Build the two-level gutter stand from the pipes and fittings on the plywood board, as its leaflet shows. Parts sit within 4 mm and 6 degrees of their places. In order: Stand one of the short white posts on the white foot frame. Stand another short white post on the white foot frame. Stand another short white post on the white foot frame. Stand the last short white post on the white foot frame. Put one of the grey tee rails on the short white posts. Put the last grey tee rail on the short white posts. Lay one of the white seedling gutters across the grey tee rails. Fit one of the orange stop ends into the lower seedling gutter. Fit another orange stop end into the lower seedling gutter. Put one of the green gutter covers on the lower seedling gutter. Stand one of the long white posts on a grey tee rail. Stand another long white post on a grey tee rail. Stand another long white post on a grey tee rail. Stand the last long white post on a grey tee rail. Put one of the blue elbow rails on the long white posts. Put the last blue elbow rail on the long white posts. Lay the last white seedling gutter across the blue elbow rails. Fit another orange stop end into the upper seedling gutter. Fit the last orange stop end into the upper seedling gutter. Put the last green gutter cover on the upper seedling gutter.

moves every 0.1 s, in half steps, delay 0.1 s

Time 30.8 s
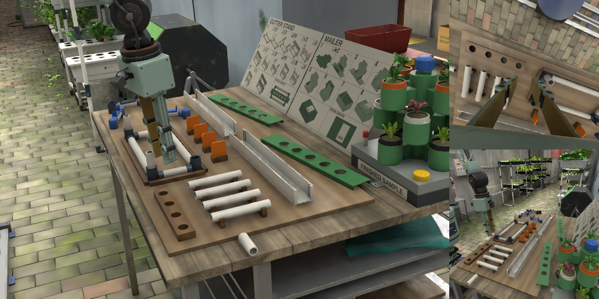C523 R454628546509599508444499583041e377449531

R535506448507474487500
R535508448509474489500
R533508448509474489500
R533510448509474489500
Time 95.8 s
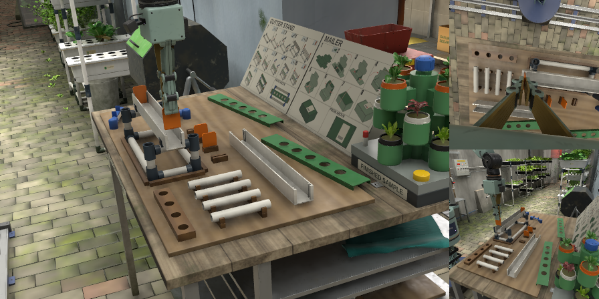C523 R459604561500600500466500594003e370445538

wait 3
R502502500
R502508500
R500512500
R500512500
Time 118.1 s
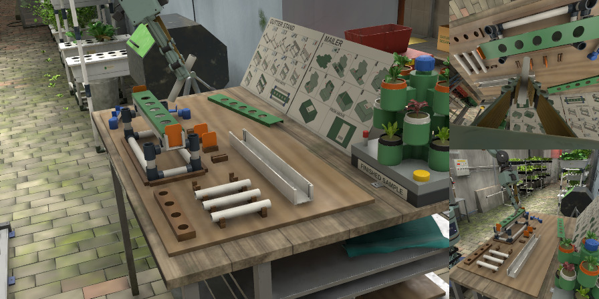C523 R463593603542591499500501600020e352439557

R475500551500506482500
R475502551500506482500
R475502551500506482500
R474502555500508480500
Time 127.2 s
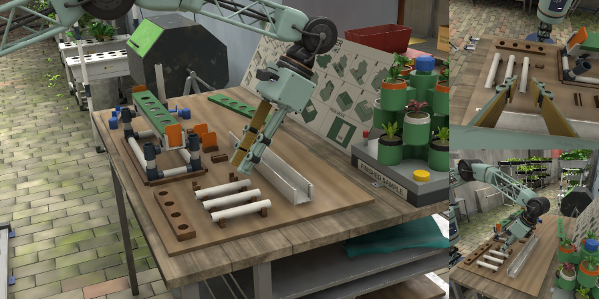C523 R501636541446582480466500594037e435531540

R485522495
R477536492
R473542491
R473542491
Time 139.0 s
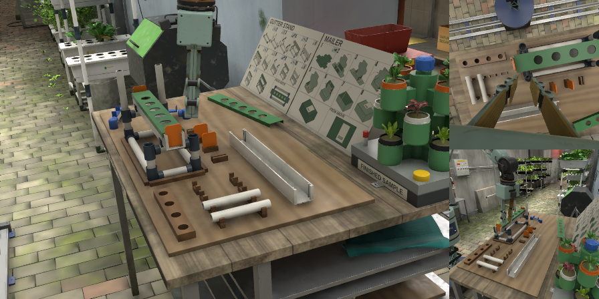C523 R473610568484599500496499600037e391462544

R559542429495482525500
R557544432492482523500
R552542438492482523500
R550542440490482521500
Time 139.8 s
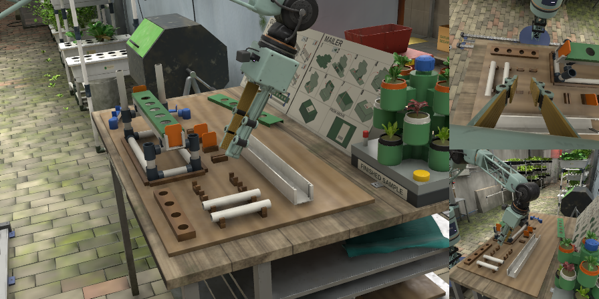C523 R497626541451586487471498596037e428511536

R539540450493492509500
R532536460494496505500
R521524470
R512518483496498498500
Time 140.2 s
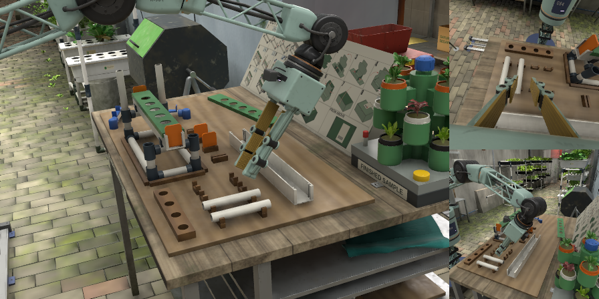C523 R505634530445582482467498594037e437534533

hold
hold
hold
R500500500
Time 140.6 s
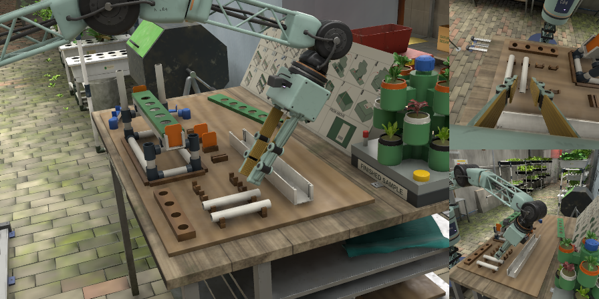C523 R506636528446582481466499594037e438537532

hold
hold
hold
R494510497
R485520495
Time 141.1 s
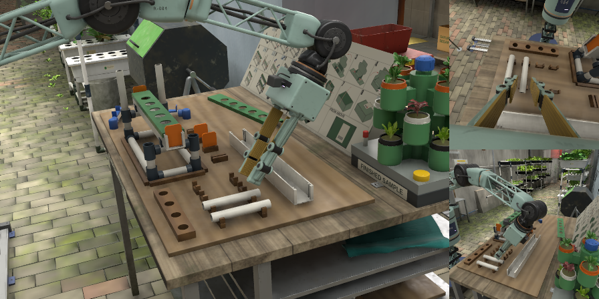C523 R506636528446582481466500594037e438537532

R477534492
R473542491
R473542489
R477536490
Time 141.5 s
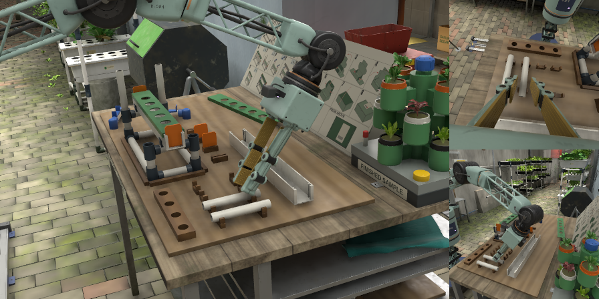C523 R502643526446582480466500594037e437533532

R483524494
R490516497
hold
hold
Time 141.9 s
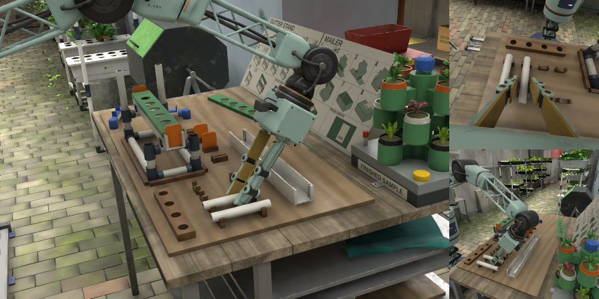C523 R498649525446582480466500594037e437531531

hold
R500500500500500500462
hold
hold
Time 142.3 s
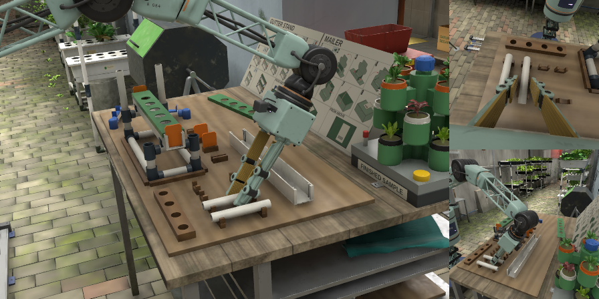C523 R498649525446582480466500594037e436530531

hold
hold
hold
R500498500
R500488500
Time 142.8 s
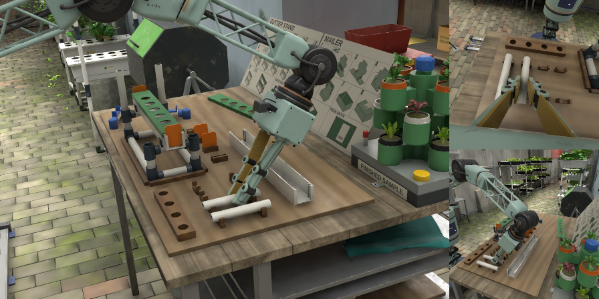C523 R498649525446582480466500594020e437531531

R500474502500500498500
R493460513503496492500
R486456524507492485500
R483456528508488477500
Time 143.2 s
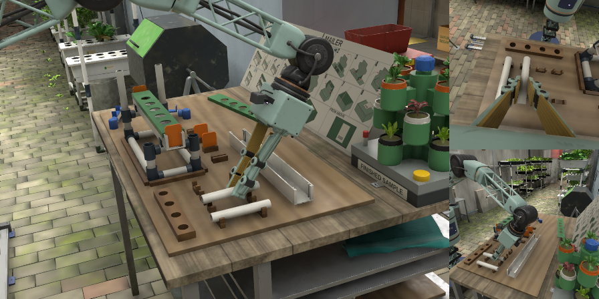C523 R497643526449584481464499593020e434525531

R485462526511486473500
R483464526515484470500
R483464530517484468500
R481462532519484468500
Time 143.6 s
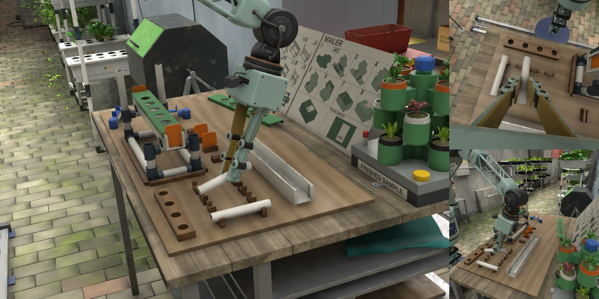C523 R493636532468593483454500589020e422499534

R483462532519484470500
R483464530519484472500
R483466530521484472500
R481466532523484471500
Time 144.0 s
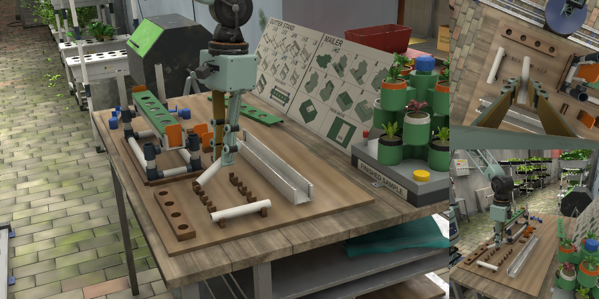C523 R489629539492599493443501582020e405475533

R481466532523484473500
R481466532524482475500
R481468532526482477500
R481470530526484479500
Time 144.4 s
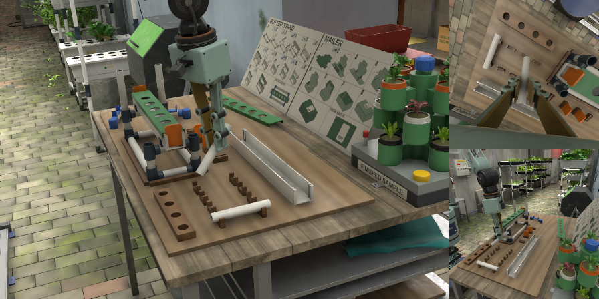C523 R485622546512599508433502574020e390459529

R483472528524486479500
R485474528522486482500
R487476526522486484500
R489480525523486486500
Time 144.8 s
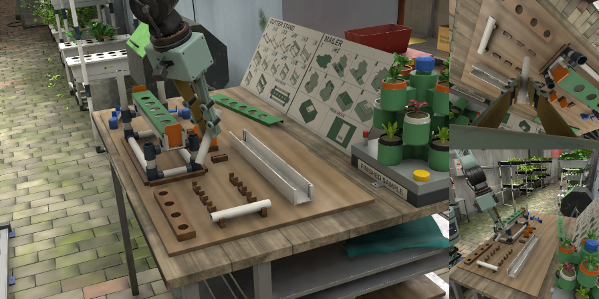C523 R481616552525593525426502567020e380451524

R487480526523486486500
R487476528523486486500
R487476528525486485500
R485476532527484485500
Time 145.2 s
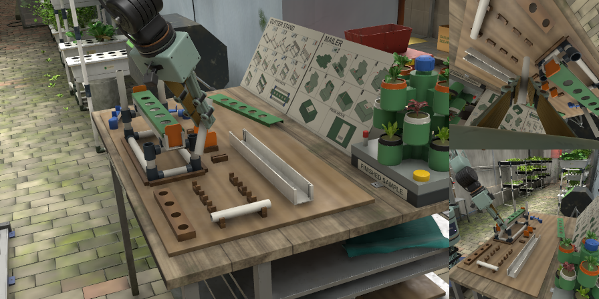C523 R477611557532586540420501560020e376447520

R484472536530482483500
R484470538532482481500
R484470538534482482500
R484474538533482485500
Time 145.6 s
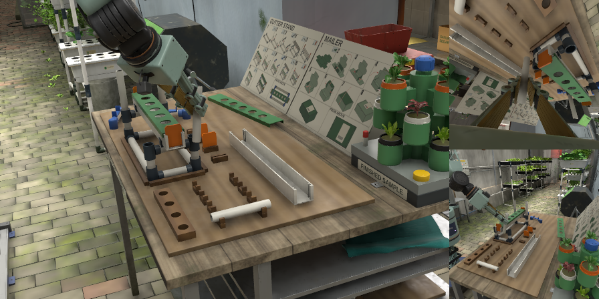C523 R473606564536572559414501551020e376447515

R484476536529484487500
R485488534521488492500
R487500530514494495500
R494512519
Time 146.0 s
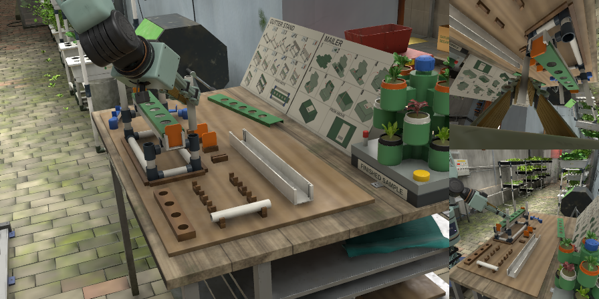C523 R469602571535559573410501543020e379450512

R497516508504498500500
R500512502
R502506500
hold
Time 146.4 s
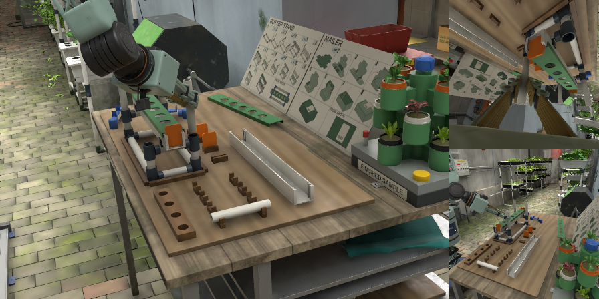C523 R468605572535557575409500542020e383453512

hold
hold
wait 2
R500502500
R500506500
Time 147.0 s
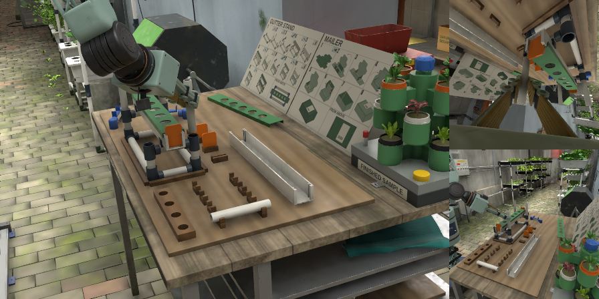C523 R468605572535557574409500542020e383453512

R500510500
R500510498
R500510498
R500510500
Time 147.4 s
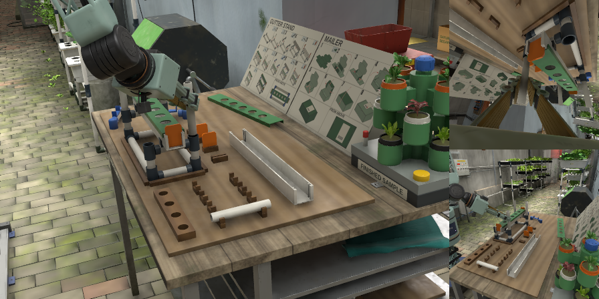C523 R468607572535557574409500542020e384454512

R500512502
R500510500
R500510500
R500510500
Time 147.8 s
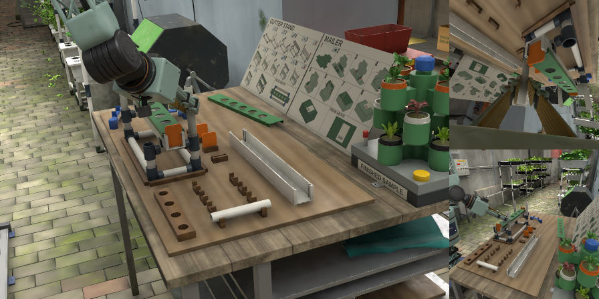C523 R468609572535557574409500542020e386455512

R500510500
R500508500
R500508500
R500508500
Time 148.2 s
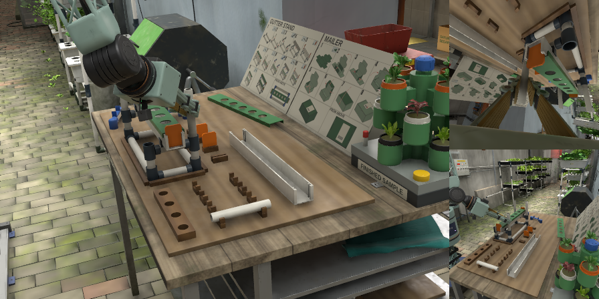C523 R468611572535557574409500542020e388456511

R500506500
hold
hold
R500502500498500500517
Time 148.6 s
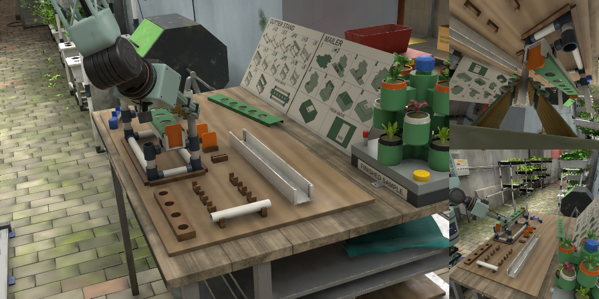C523 R468612572535557574409500542020e388457511

hold
R500500500500500500500
hold
hold
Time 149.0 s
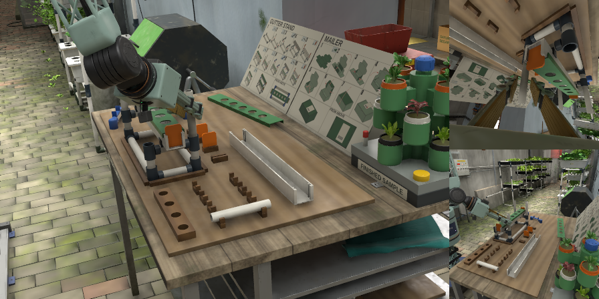C523 R468612572535557574409500542037e388457512

R495494492
R492488481
R484474465
R479466454
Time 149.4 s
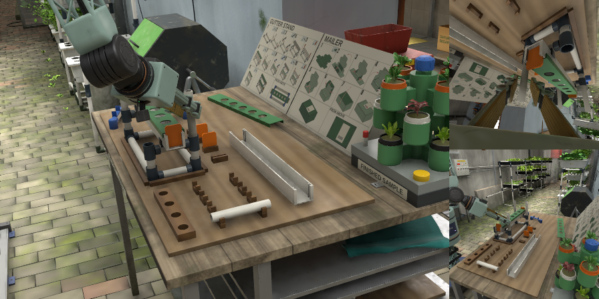C523 R467610569535557574409500542037e387456510

R481472436498506502500
R494490420494516505500
R507510411491524507500
R517524408487532507500
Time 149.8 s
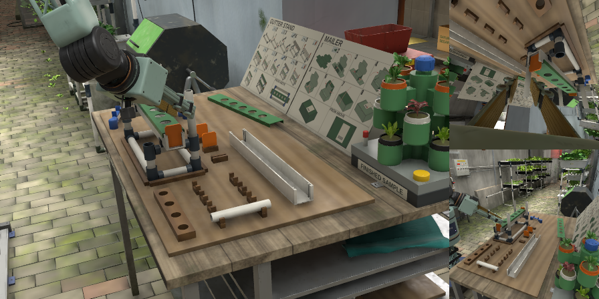C523 R465606555540559570413500549037e380450504

R524536407485536510500
R527542409485536512500
R529546411485536512500
R531548414485538514500
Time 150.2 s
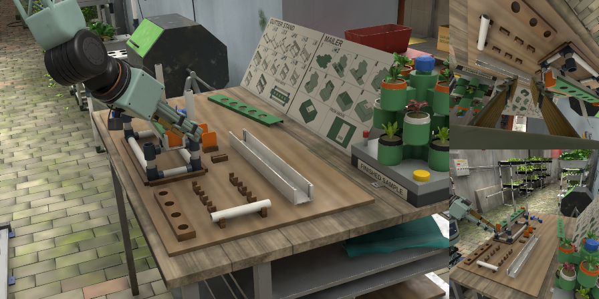C523 R470613536550568554427499569037e377449499

R531550416485538514500
R531552416485540514500
R534554420487538513500
R533552426487536513500
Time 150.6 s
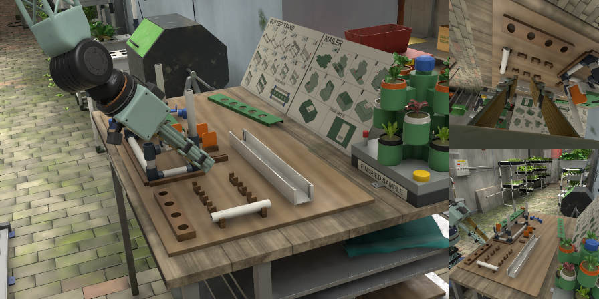C523 R476624518555576535447498585037e381452497

R532550436489530511500
R529544451491524509500
R523532465494516505500
R516522482
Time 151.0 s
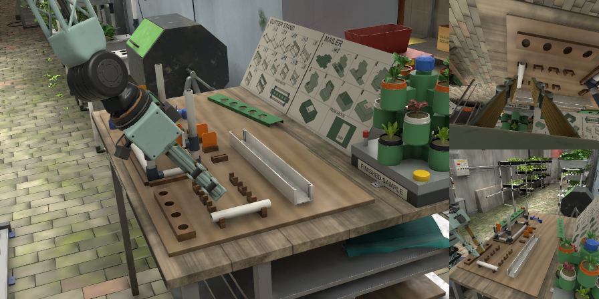C523 R482634506554581522464499593037e387457496

R509512493
hold
hold
hold
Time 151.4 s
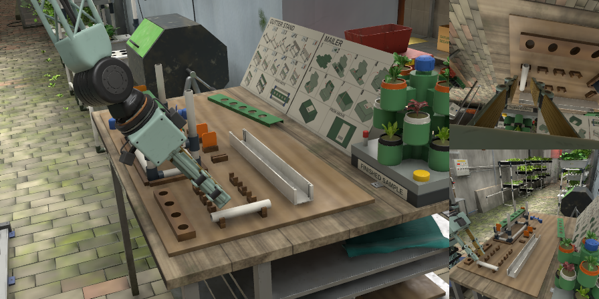C523 R484636504554582520466500594037e390460496

hold
hold
hold
R506510501
R515520505
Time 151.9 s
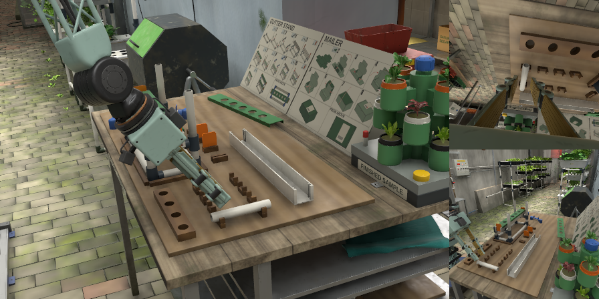C523 R484636504554582520466500594037e390460496

R525536507498500502500
R529544511
R529542511
R523536508
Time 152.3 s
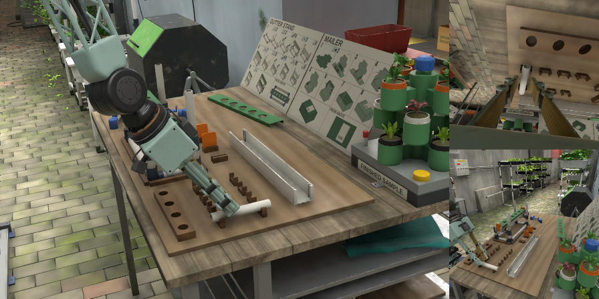C523 R489644506553583519466500594037e396465497

R517522506
R510516503
R506506501
hold
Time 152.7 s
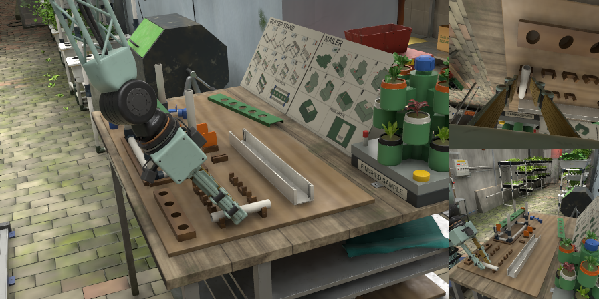C523 R492649507553582519466500594037e401471498

R500500500
R500500500500500500462
R500500500
hold
hold
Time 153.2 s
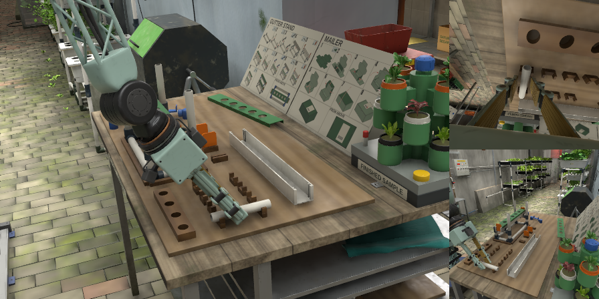C523 R493649507553582519466500594037e401471498

hold
hold
R500498500
R500488500
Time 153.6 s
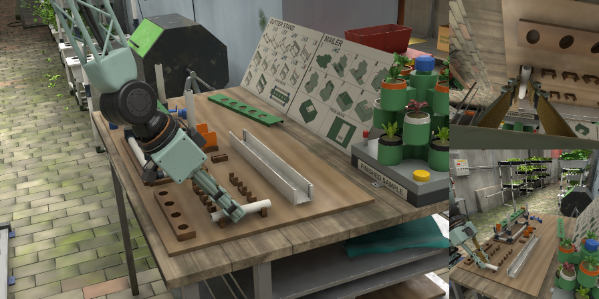C523 R493649507553582519466500594020e401471498

R498474502
R489456513498498504500
R481444526497496508500
R479450526497494510500
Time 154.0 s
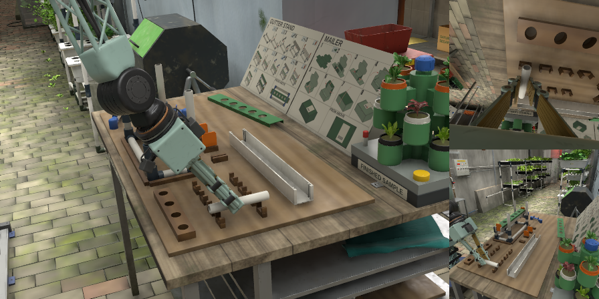C523 R491642509552583519465500594020e398467499

R484468518497494510500
R491484513497494510500
R491486511497494510500
R491484511497496510500
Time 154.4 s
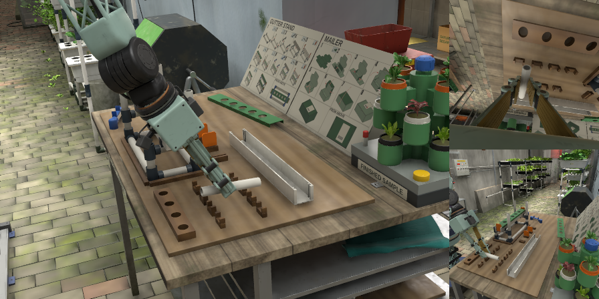C523 R488635513545587519461500592020e391460503

R491482511497496508500
R493484511497496508500
R491484511495494509500
R489484511495494511500
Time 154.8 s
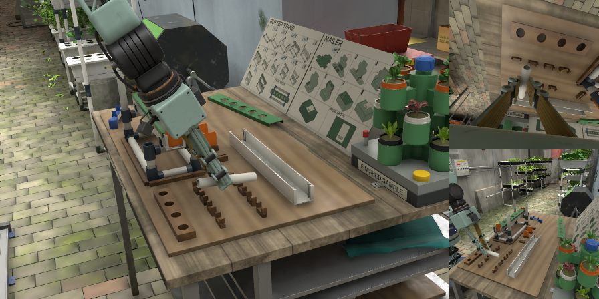C523 R486632515539590518458500591020e388457506

R489482513495494511500
R489482513495494513500
R487480513495494513500
R489480511495494511500
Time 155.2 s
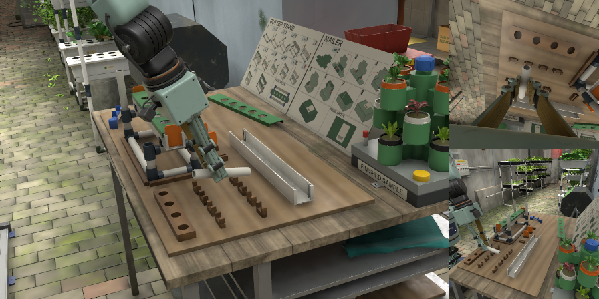C523 R484628518531594516454500589020e386455509

R486476518493492513500
R479466526490490519500
R473456533484488524500
R470452535483484528500
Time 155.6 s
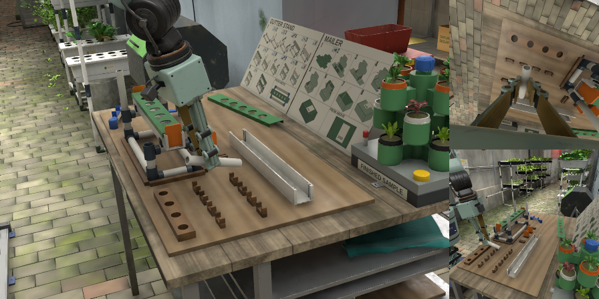C523 R480621522520597512449500586020e384453513

R468448540481484530500
R466446542479484530500
R465446546479482530500
R463448546477482531500
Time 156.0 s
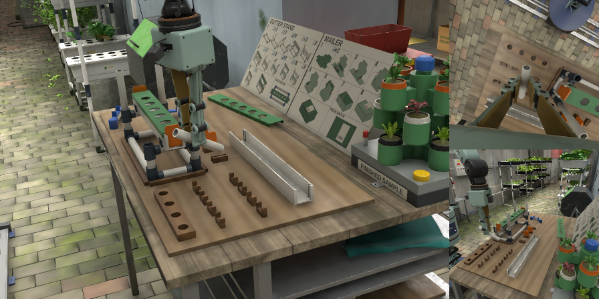C523 R473610530500600499439501579020e381451522

R463448546477482531500
R463450548477482529500
R463452548475482529500
R461454550475484527500
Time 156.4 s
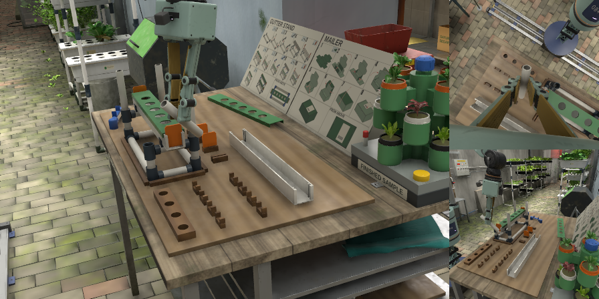C523 R466599539483597481429501570020e382453534

R459458553473484527500
R455460553473482527500
R456464557473482527500
R454470557470484525500
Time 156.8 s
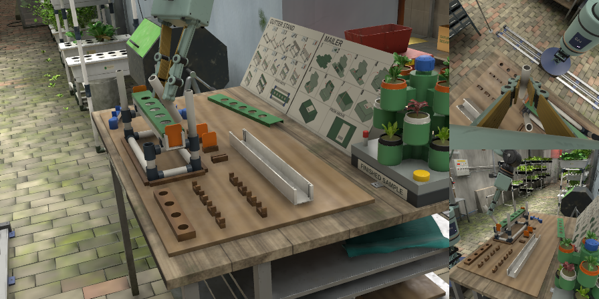C523 R457589550472587461420501561020e383457548

R454480559470484523500
R452500559468484523500
R454520557468484523500
R465548546470484521500
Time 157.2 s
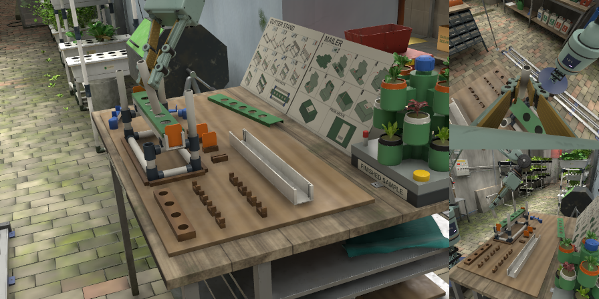C523 R447586562467572440414502550020e385464565

R473566533474486519500
R484572518483492512500
R493566509493496507500
R496548500
